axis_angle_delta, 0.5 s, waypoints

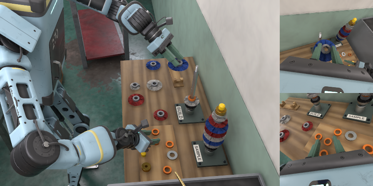R 453 -266 61, 62 49 -61, 62 -78 0, 42. L 554 -87 309, 69 -37 -63, -47 -88 1, 31. Base. Camera 412 -938 971, -1 71 -70, 100 -1 -2

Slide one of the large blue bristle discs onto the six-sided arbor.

right position: 0.0 0.0 0.0
left position: 7.0 0.2 1.2; rotation: -0.11 -0.15 -0.98 2.3; gripper: 0.1
